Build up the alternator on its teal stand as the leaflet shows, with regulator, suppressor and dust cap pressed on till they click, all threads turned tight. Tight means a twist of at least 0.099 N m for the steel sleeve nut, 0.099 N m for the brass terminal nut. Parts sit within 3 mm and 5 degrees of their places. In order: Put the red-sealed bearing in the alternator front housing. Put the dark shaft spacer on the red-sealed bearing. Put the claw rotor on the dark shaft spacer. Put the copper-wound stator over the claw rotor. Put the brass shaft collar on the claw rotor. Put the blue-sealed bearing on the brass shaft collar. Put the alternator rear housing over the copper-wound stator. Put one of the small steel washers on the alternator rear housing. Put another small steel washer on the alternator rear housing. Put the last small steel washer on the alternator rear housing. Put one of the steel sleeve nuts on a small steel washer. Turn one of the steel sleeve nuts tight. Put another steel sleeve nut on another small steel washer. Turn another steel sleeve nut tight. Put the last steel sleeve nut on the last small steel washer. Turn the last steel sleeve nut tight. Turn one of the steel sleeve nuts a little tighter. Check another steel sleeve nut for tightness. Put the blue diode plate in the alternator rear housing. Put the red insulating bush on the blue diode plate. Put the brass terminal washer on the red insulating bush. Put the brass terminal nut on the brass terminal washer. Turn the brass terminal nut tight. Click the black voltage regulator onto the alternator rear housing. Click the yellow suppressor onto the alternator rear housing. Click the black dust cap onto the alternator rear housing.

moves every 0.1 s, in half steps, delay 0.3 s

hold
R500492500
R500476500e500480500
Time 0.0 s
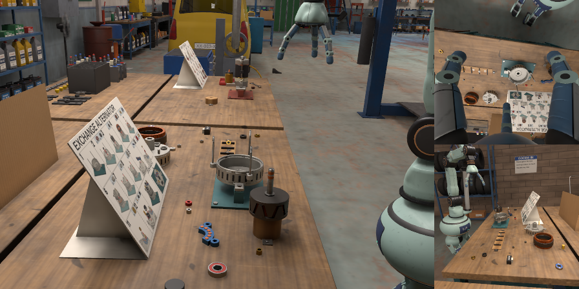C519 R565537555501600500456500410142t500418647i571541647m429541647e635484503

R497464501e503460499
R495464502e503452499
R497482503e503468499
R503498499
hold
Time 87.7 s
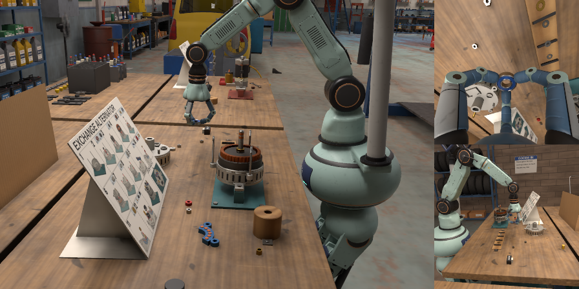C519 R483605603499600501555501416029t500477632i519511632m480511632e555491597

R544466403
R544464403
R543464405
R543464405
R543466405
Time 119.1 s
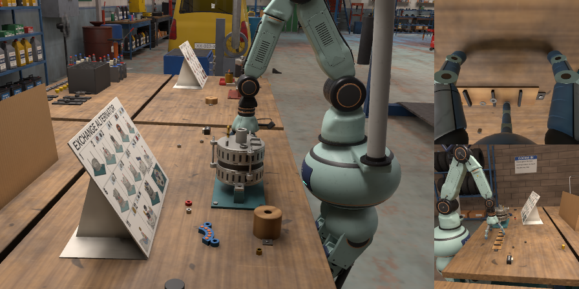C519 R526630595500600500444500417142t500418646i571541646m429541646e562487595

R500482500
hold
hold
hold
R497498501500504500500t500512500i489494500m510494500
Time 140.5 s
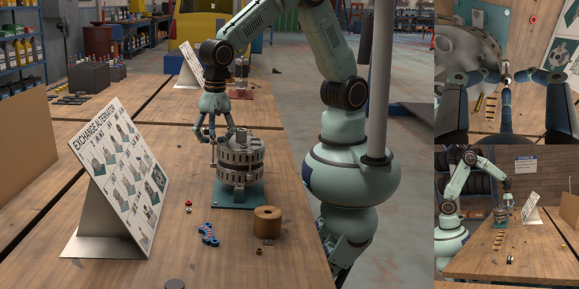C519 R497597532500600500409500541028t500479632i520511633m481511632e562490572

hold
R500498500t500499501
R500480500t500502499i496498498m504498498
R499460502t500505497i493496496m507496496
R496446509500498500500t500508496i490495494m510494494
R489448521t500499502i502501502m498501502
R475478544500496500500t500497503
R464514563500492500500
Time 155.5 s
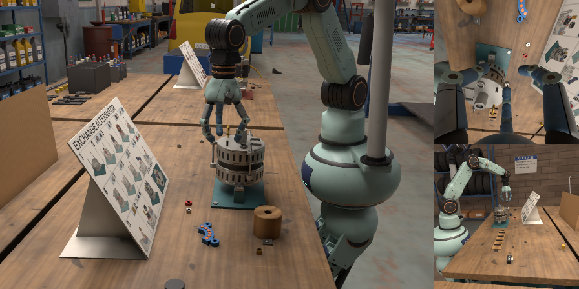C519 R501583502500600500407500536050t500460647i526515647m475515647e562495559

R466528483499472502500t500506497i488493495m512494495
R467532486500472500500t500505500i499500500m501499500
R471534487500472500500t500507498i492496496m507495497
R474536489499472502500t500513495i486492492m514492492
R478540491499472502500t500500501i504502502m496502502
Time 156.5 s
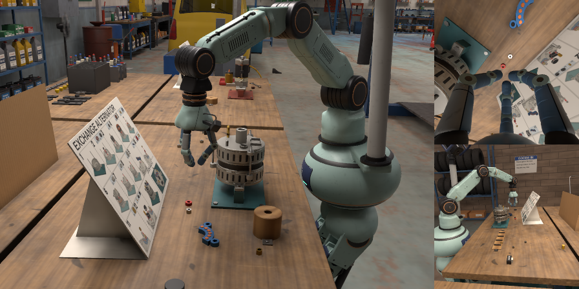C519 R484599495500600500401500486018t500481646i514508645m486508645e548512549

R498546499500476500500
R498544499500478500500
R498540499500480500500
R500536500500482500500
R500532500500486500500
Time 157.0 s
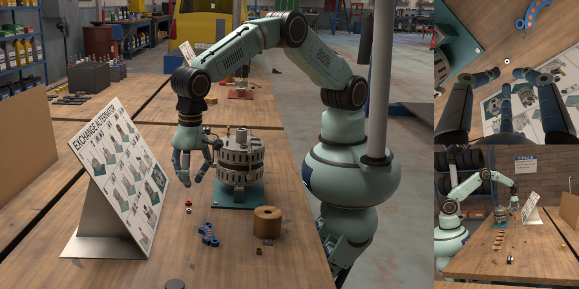C519 R482612494500600500408500462026t500479646i518510646m481511647e544518547

R500526500500488500500
R500522500499488502500
R500516500499492502500
R502512501500494500500
hold
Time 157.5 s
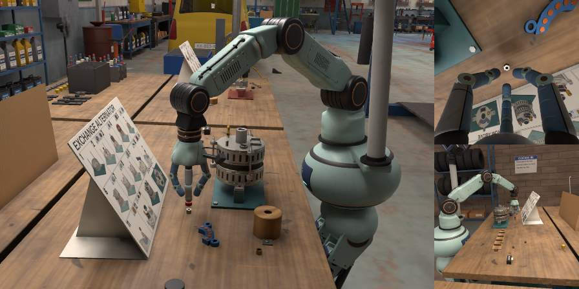C519 R482621494501600500415501448027t500479646i518510646m481511647e542522545

hold
hold
hold
hold
hold
hold
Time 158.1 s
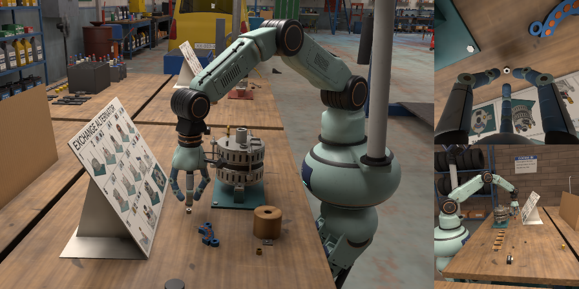C519 R482624494500600500417500444027t500479646i518510646m481511647e542523545

R498502499500508500500
R498504499500516500500
R500504500500526500500
R500504500500532500500
R500506500500534500500
R500508500500534500500
R500512500500530500500
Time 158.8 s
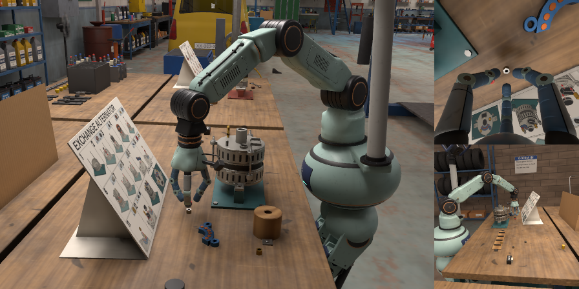C519 R482624494500600500410500457027t500479646i518510646m481511647e542523545

R500516500500522500500
R500524500
R500528500
R500520500
hold
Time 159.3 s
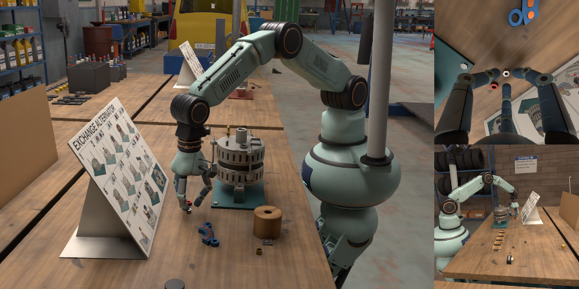C519 R482628494500600500402500481027t500479646i518510646m481511647e541525544

hold
Rt500504500i496498500m505497499
Rm505497499
Rt500504500i496498500m504497500
Rt500504500i496498500m504498500
Rt500504500i496498500m504498500
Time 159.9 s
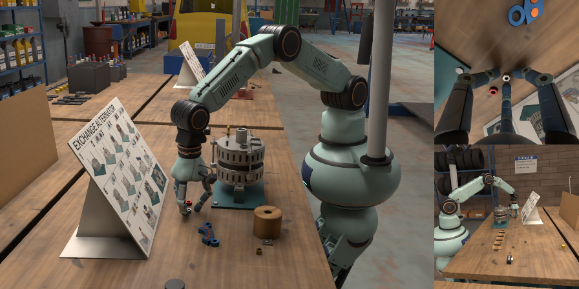C519 R482631494500600500402500481025t500480646i518510646m482510647e541526543

Rt500504500i496498500m504498500
Rt500504500i496498500m504498500
Rt500501500i499499500m501500500
Rt500504497i494496496m506496496
Rt500509495i488493492m512493492
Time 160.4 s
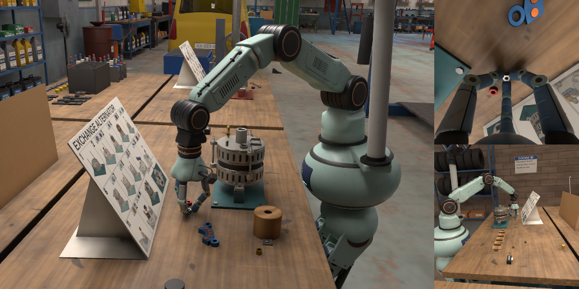C519 R482631494500600500402500481011t500486647i512507647m488507647e541526543

Rt500511494i485492491m515491491
Ri486493492m514492492
hold
Rm513493492
hold
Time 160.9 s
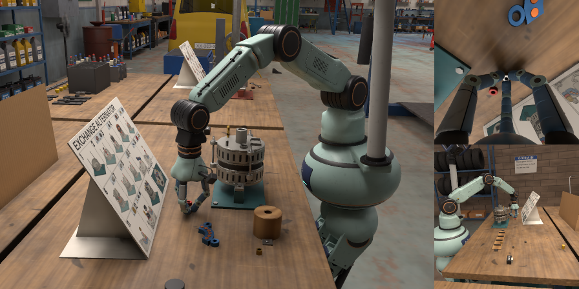C519 R482631494500600500402500481008t500487646i510506646m490506646e541526543

hold
R500482500500488500500
R500460500500472500500
R500436500500456500500
R502422501500444500500
R503414503500436500500
R504414506500434500500
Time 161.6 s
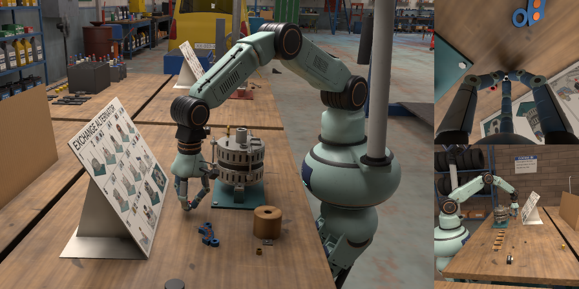C519 R482627494500600500404500471008t500487646i510506646m490506646e541524544

R507416509502432501500
R512422514503432499500
R516428518503430499500
R520434524500430500500
R525442533500432500500
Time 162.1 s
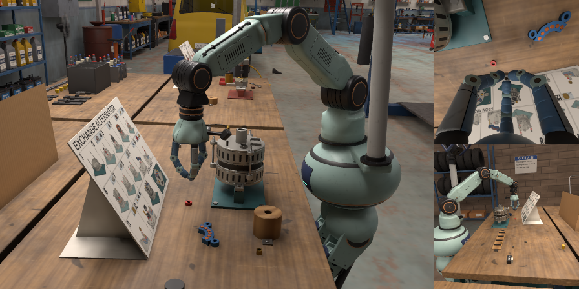C519 R483605495499600500436499423008t500487646i510506646m490506646e547514549

R529448539503432499500
R534454543503430499500
R537460546500430500500
R541466552500430500500
R546472559503430499500
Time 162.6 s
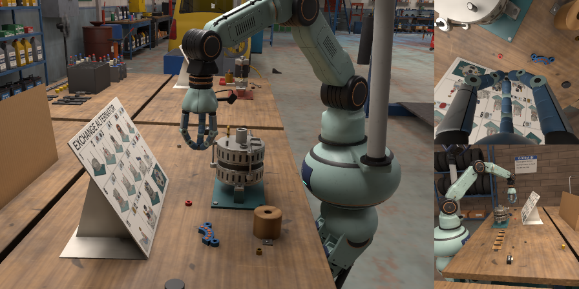C519 R489588502499600500495500400008t500487646i510506646m490506646e554502556

R551478563503430499500
R554486567501432498500
R556490572500432500500
R557492575502432501500
R560490574503430499500
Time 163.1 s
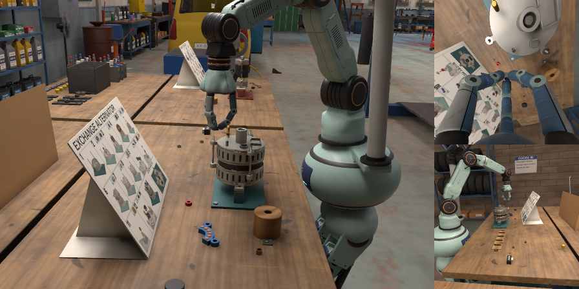C519 R500579517499600500557500418008t500487646i510506646m490506646e566489569

R558492573503432499500
R556496572503432499500
R551500568503432499500
R539514551501436498500
R527530533501442498500
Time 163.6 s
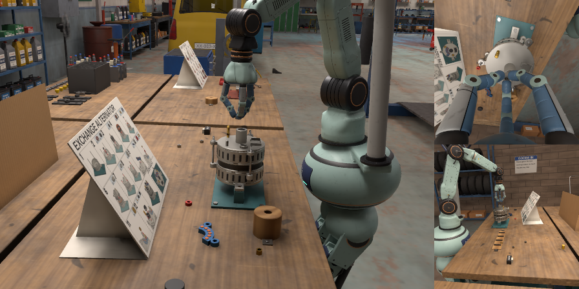C519 R516576537499600499595500469008t500487646i510506646m490506646e583479583

R511536515502458501500
R505532504502472501500i487492492m513492492
R502518501500484500500
R500506500
hold
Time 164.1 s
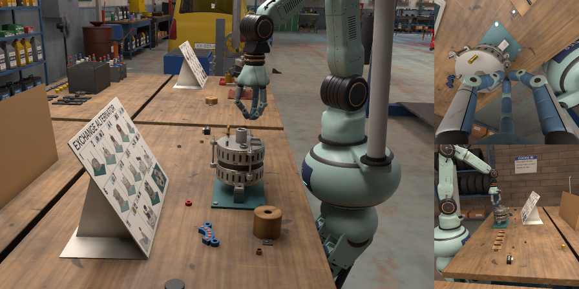C519 R525581549500600499598500522008t500487646i510506646m490506646e591477590

hold
hold
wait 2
R500516500
R500532500
R500534500
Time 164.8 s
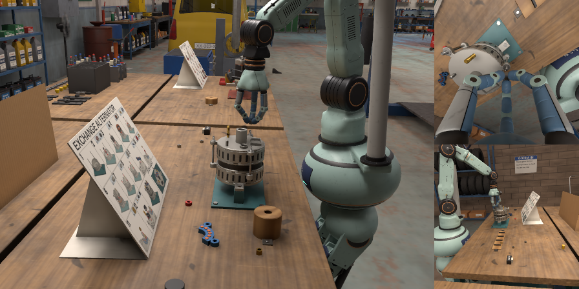C519 R526584549500600499596500529008t500487646i510505646m490506646e590477589

R500524500
R502512501
R500504500
hold
hold
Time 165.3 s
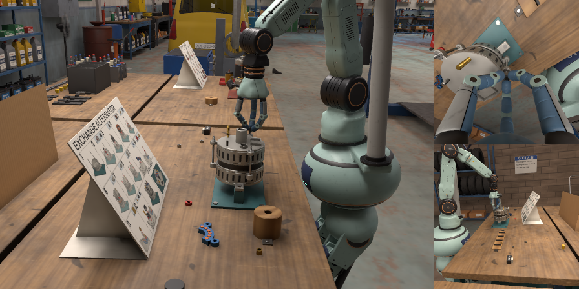C519 R526590549500600500596500529008t500487646i510505646m490506646e587478587

R500502500
R500504500
R498506499
R498506499502504501500
R498504499502526501500
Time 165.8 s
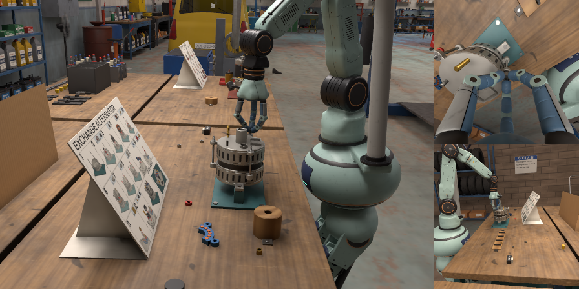C519 R526591549500600499596500529008t500487646i510505646m490505646e587478587

R498504499500550500500
R499504502498576499500
R499504502498598499500i486493492m512491492
R500504500501606498500
R500502500501608498500
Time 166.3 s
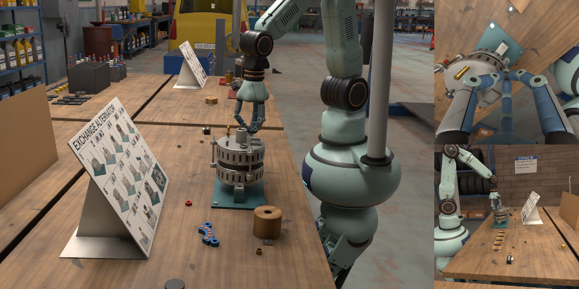C519 R526591549500600500600500503008t500488646i510505646m490506646e586478587

R499502502500608500500
R499504502500606500500
R500504500498606499500
R499502502498606499500
R499502502500608500500
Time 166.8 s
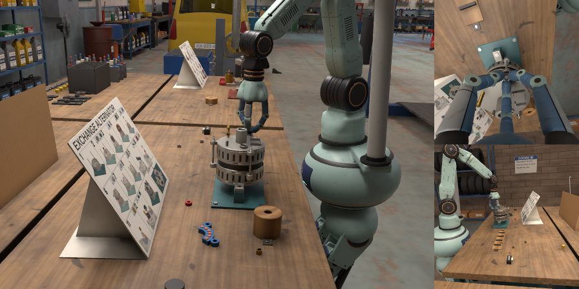C519 R525591549500600500559500419008t500488646i510506646m490506646e586478587

R500504500501608498500
R500502500498608499500
R499502502498608499500
R500502500500606500500
R500502500501606498500
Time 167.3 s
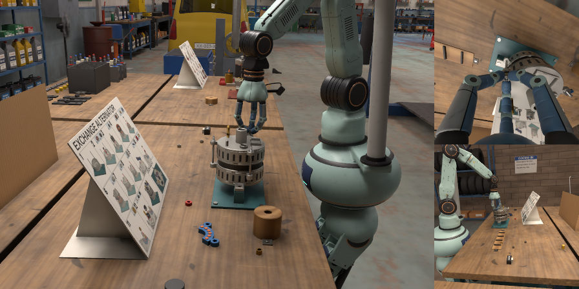C519 R525591549500600500465500406008t500488646i510506646m490505646e586478587

R500502500498606499500
R502502501498606499500
R502502501500606500500
R500502500500608500500
R500502500500608500500
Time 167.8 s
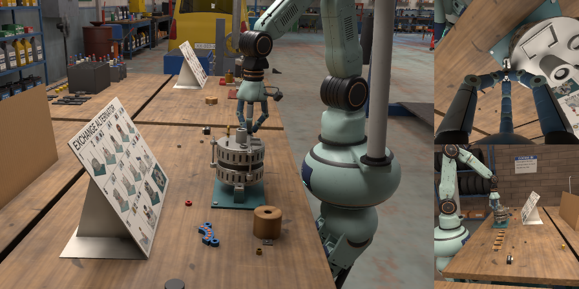C519 R525591549500600500403500478008t500488646i510506646m490505646e586478587

R500502500498608499500
R500502500498606499500
R500502500500606500500
R500502500500608500500
R500502500500606500500
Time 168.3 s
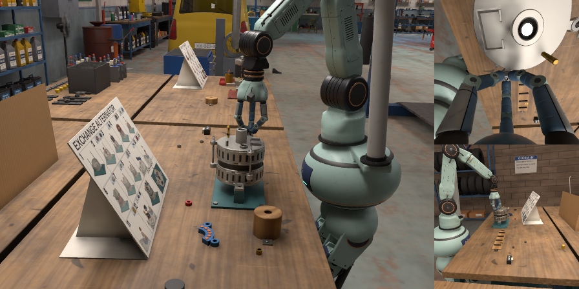C519 R525591549500600500428500570008t500488646i510506646m490505646e586478587

R500502500500606500500
R500502500498606499500
R500502500498606499500
R500502500500598500500
R500502500500564500500
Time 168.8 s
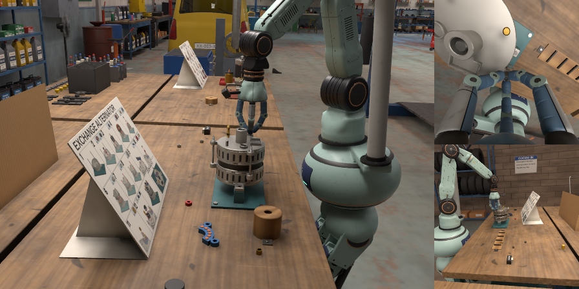C519 R525591549500600500519500598008t500488646i510506646m490505646e586478587

hold
hold
hold
Rt500505498i493496497m507496497
Rt500499500i499500500m501500500
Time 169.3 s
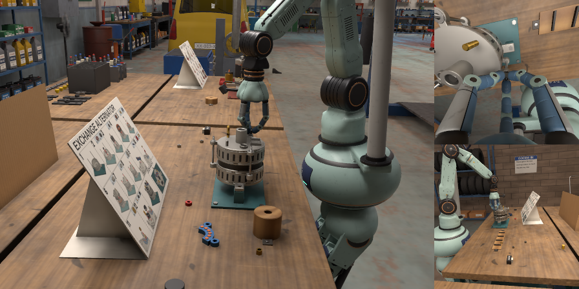C519 R526591549500600500569500572009t500487646i511506646m489506646e586478587

Rt500498500i502501500m498501500
Rt500497500i503502500m497501500
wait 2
Ri502501500m498501500
Rt500499500m498502500
R500500500500484500500
R500500500502454501500
R500500500502426501500t500499500
R501500498500404500500t500499501i501501501
